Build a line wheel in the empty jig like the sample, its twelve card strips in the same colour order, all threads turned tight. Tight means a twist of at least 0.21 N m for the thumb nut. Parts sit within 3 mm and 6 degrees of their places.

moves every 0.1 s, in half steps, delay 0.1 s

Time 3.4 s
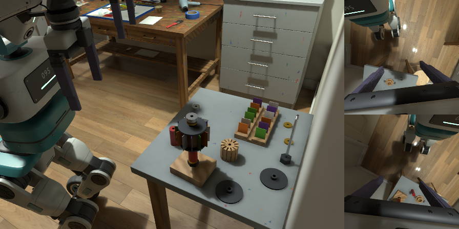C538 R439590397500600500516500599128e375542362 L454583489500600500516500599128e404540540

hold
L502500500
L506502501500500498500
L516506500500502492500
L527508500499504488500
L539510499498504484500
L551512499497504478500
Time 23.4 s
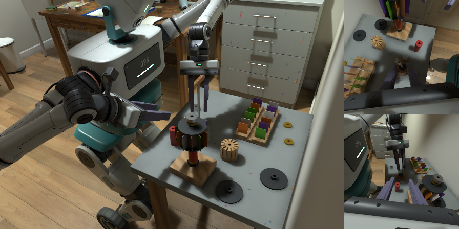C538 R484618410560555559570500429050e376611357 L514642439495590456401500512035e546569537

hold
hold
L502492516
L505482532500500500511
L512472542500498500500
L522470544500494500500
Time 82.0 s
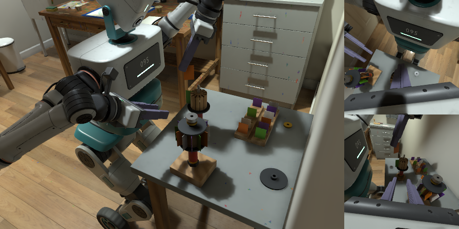C538 R484618409560554559570500429036e376611357 L500605444458591499498500600000e535553518

L499524461
L500530484498498500500
L501520496
hold
L500500500
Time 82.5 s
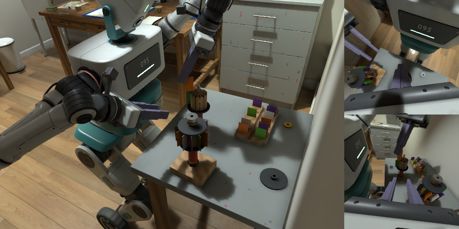C538 R484617410560554559570500429036e376611357 L499610438458591498497501600000e536554514

hold
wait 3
L502508500
L502518500
L500522500
L500522500500498500500
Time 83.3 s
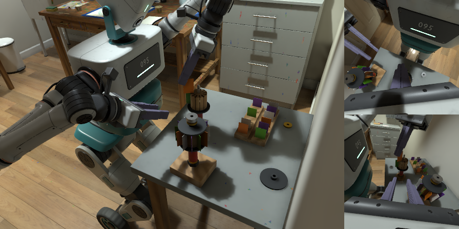C538 R484617410560554559570500429036e376611357 L500612438458591498497501600000e537555514

L500530498
L500540500502498500500e506506499
L502544500500498500500e506506499
L502542500500498500500
L504532499500498500500
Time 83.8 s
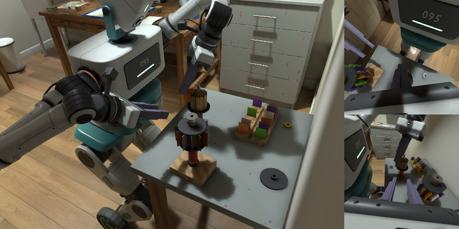C538 R484617410560554559570500429036e376611358 L500623438458591498495500600000e539558514

L504520499
L504508499
hold
hold
L500500500500500500510
L500500500500500500509
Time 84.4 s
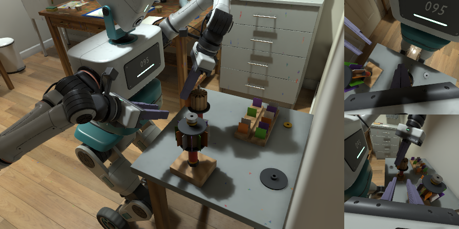C538 R484617410560554559570500429036e376611358 L500625438458591497495500600000e540559514

hold
hold
hold
hold
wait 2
L500480500
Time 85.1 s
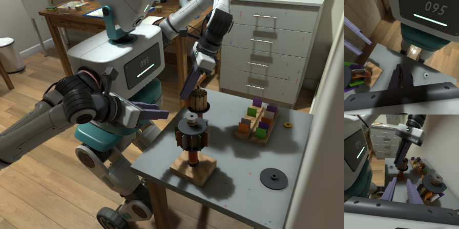C538 R484617410560554559570500429036e376611358 L500625438458591497495500600008e540559514

L502460500500500500512
L510444492500502500500
L520438481500508500500e484488475
L541434464500516500500e482496447
L563440453500524500500e482510422
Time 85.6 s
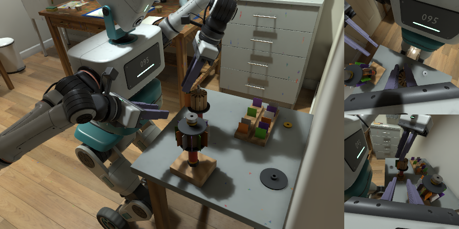C538 R484617410560554559570500429036e376611357 L504612435458591499499500600020e536556508

L585486469500532500500e497530425
L599538492502536500500
L603572510502534500500
L598586517500532498500
L595592520500532498500
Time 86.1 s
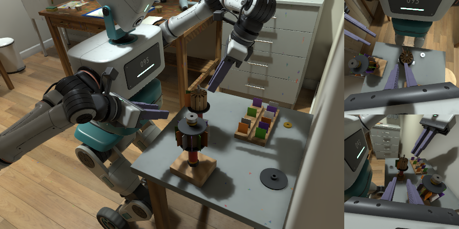C538 R484617410560554559570500429036e376611357 L528617431459590512528500596020e540569495

L593590520500532498500
L578580517502526498500
L558568514502520498500e503536479
L536558506500512498500e503524487
L517546502500506498500
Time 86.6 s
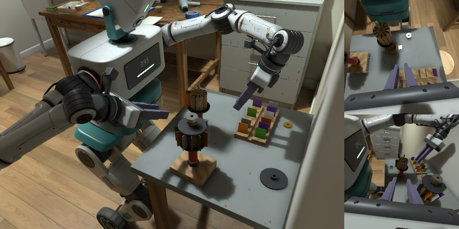C538 R484617410560554559570500429036e376611357 L548638435463590522550500587020e543581489

L506526501
L502508500
hold
hold
hold
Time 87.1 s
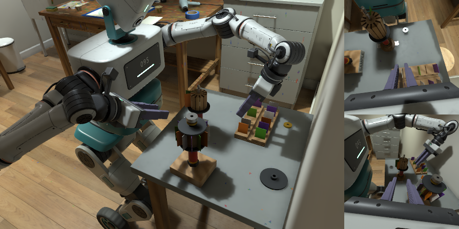C538 R484617410560554559570500429036e376611357 L550643435464591522551499586020e543583489

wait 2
L498516500
L498530500498500502500
L500536502
L500532500500500500500
L500520500
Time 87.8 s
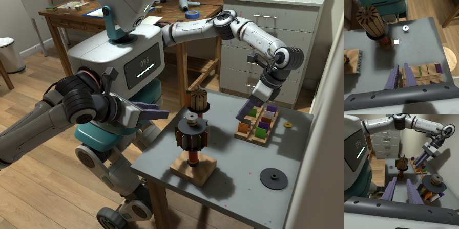C538 R484617410560554559570500429036e376611357 L549649435463590521551501586020e545586490

hold
hold
L500500500500500500480
hold
hold
hold
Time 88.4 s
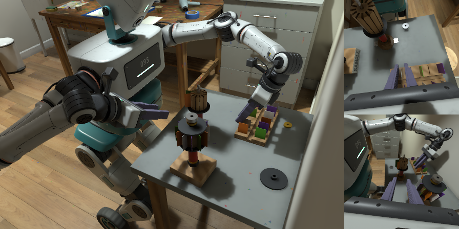C538 R484617410560554559570500429036e376611358 L549651435463590522551500586003e545586490

hold
hold
L500482500
L500460498
L495436497500498500500
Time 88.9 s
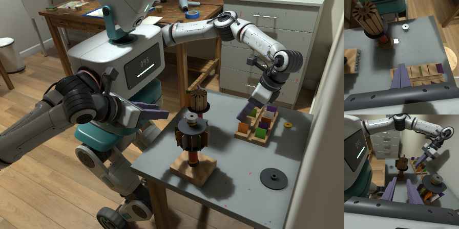C538 R484617410560554559570500429036e376611357 L549646435463590522551500586000e544585489

L488422492500492500500
L467414479500478500500
L441416464500464500500
L424418454500454500500e479448509
L419418449500448500500e476444510
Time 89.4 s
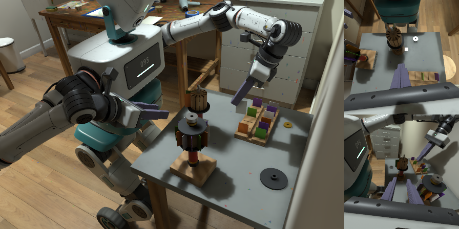C538 R484618410560554559570500429036e376611357 L538624428460591512528500596000e540573490

L418416447500444502500e474446510
L417418449500444502500
L413424460498442502500
L411434479498440502500
L423462521500446502500e489440587
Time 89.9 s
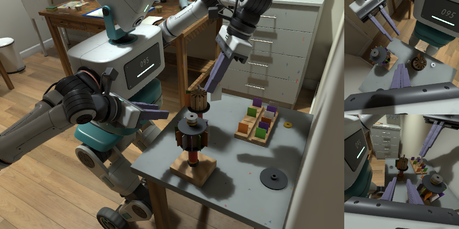C538 R484617410560554559570500429036e376611358 L514603417459591490475500597000e533558497

L435494556500456500500e496448612
L451514564498466502500e499466607
L464522557498474502500e500484584
L479530535500484502500e503496551
L491534516
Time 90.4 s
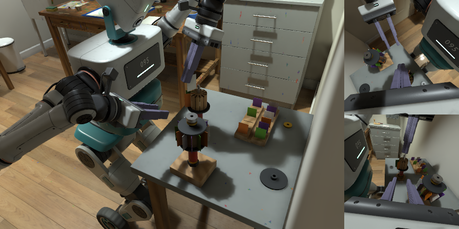C538 R484617410560554559570500429036e376611357 L501606430464590477448501585000e532549520

L499526504
L500510502
hold
hold
hold
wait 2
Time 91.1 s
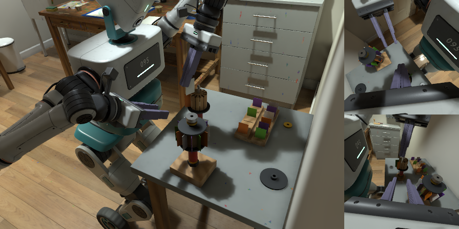C538 R484617410560554559570500429036e376611357 L501609431463590478448500585000e533550521

L500510500
L502518500
L502520500500498500500
L502522500
L500532500500498500500
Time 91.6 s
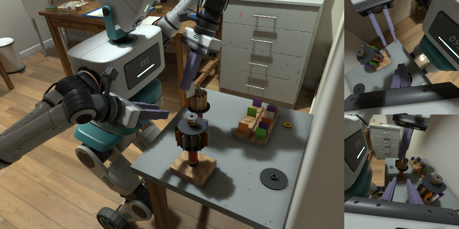C538 R484617410560554559570500429036e376611357 L501614431464590477447500585000e534551521

L502540500500498500500
L502544500500496500500
L502542500e502502498
L502532502500498500500e502502498
L504520501
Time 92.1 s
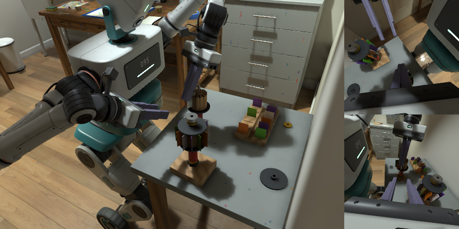C538 R484617410560554559570500429036e376611357 L502624431464590477445500584000e536553521

L504510501
L502504502
hold
hold
hold
L500500500500500500510
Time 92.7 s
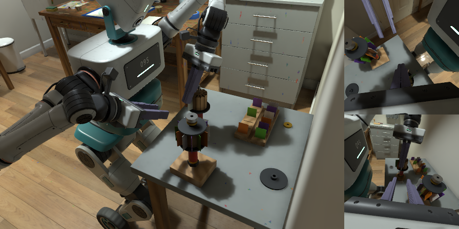C538 R484617410560554559570500429036e376611357 L502625431464590476445500583000e536554521

L500500500500500500509
hold
hold
hold
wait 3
L500482500
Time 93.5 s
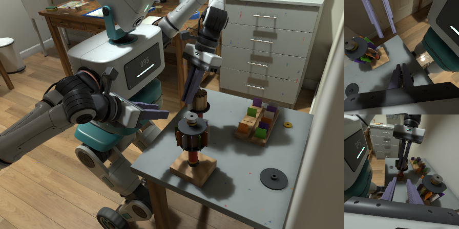C538 R484617410560554559570500429036e376611357 L502625431464590476445500583008e536554521

L502464498500498500512
L513456487500486500500
L531460475500470500500
L557476454500448500500e474474494
L581494441500428500500e466470487
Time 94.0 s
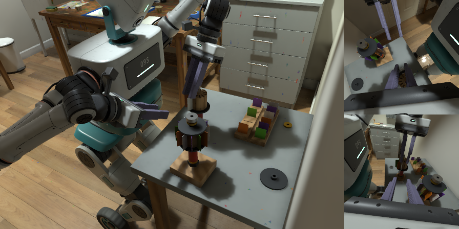C538 R484617410560554559570500429036e376611357 L507616427468590471432500573020e532549521

L600512451500416498500
L608524472500410498500e472478496
L612536489500408498500e488490501
L617544500500408498500e502502498
L617546509500408500500e505506487
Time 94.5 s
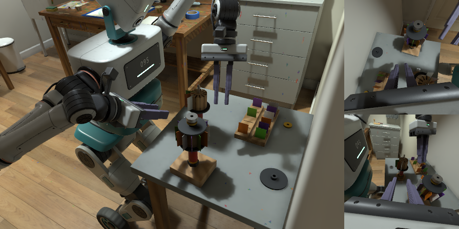C538 R484617410560554559570500429036e376611357 L535622418500591458400500501020e528546519

L615546511500408500500e508510474
L611546512500410498500e514518462
L607546513500414498500e519528455
L589544513502428498500e523532456
L566542510502444498500e524534462
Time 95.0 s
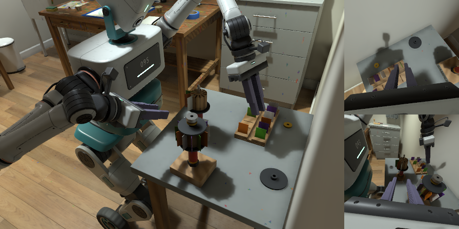C538 R484618410560554559570500429036e376611357 L565634421530591471432500427020e532552510

L538540506500466498500e523532476
L517538502500486498500e523528491
L506522501500496500500
hold
hold
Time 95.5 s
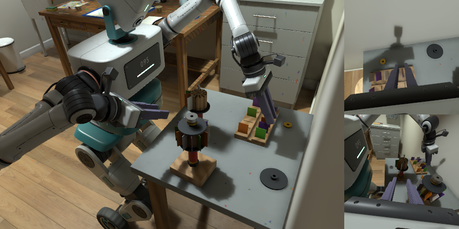C538 R484617410560554559570500429036e376611358 L573643421536591479449500414020e537558506

hold
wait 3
L500516502e511512504
L498532502e522526505
L498540500e524532505
L500534498e521530503
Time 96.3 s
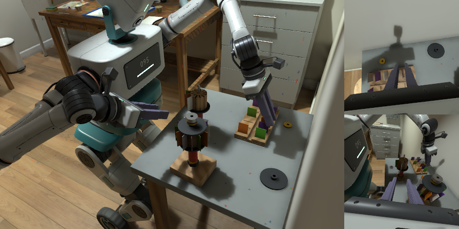C538 R484618410560554559570500429036e376611357 L573647422536591479449500414020e540562507

L500520500e513518503
hold
L500500500
L500500500500500500480
hold
hold
